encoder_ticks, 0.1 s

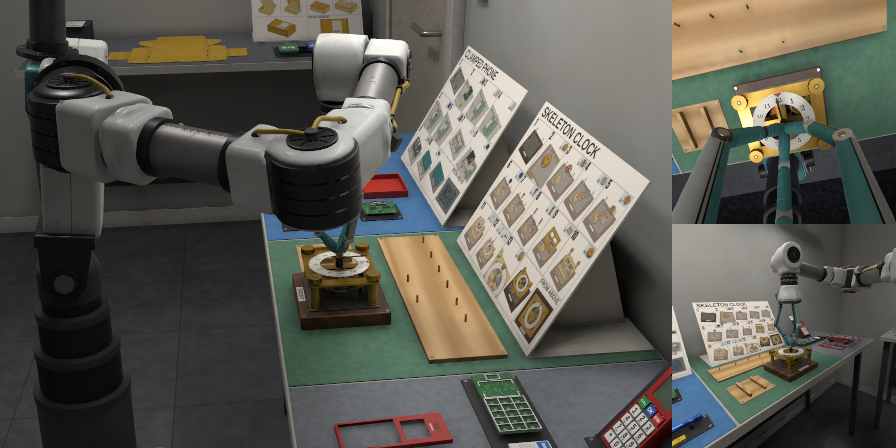R joints 95 48 -80 117 -87 98 25, 431 -131 105, -1 0 -100, -72 -70 0, 0, tips 0 -5 200, 5 3 200, -5 3 200. Torso joints 261. Camera 179 -1413 683, 17 91 -38, 98 -19 -1
3131,2596,1137,3378,1062,3169,2330,0,0,-5,200,5,3,200,-5,3,200,261

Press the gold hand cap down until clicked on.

3120,2597,1130,3378,1049,3160,2327,0,0,4,197,-5,-3,196,6,-4,196,261
